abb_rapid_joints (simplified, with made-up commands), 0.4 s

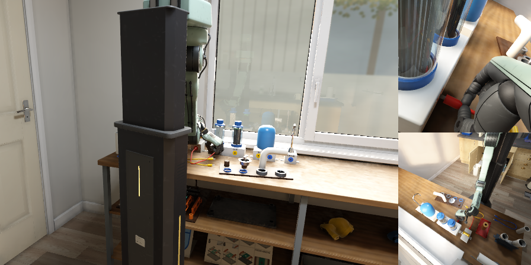R joints -30 24 73 -39 -95 105, 649 169 20, 21 6 -98, 26 -97 0, 0, tips 23 45 129, 25 61 131, 9 55 76, -13 52 67. Torso joints 656. Base. Camera -767 -609 542, 82 53 -23, 55 -84 4
MoveAbsJ [-29.8,24.1,73.0,-38.8,-95.0,104.9], v10, fine, tool0;
g_MoveTo 0.0;
Set_thumb [22.7,45.4,129.0];
Set_index [25.3,61.4,130.6];
Set_middle [8.6,54.6,75.6];
Set_ring [-13.4,51.7,66.7];
Set_torso [655.8];
Set_base [0.0,0.0,0.0];

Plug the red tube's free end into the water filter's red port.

MoveAbsJ [-29.5,26.4,69.7,-38.7,-94.0,105.3], v40, fine, tool0;
Set_thumb [26.7,73.1,111.0];
Set_index [31.3,36.4,110.6];
Set_middle [8.6,54.6,74.9];
Set_ring [-13.4,51.6,66.8];
Set_base [0.2,0.0,0.0];
